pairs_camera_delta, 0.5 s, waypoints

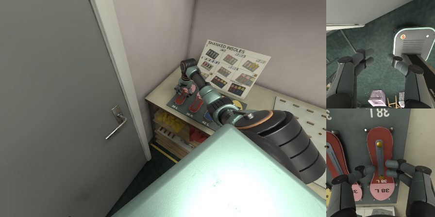R 140 -95 870, 0 61 79, -82 -45 35, 19, tips 0 -19 130, 12 17 130, -12 17 131. L -327 549 508, -9 69 72, 86 -31 40, 30, tips 0 24 145, 12 -23 147, -12 -23 147. Base. Head -36 52. Camera 1512, 0 -61 -79

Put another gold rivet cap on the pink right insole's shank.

R: position x=-1 y=-1 z=-1 grip=+1 thumb thumb_x=+0 thumb_y=+0 thumb_z=+0 index index_x=+0 index_y=+1 index_z=+0 middle middle_x=+0 middle_y=+0 middle_z=+0 | L: position x=-1 y=+0 z=+0 thumb thumb_x=+0 thumb_y=+0 thumb_z=+0 index index_x=+0 index_y=+0 index_z=+0 middle middle_x=+0 middle_y=+0 middle_z=+0 | base forward=-2 left=-3 turn_left=-0.4
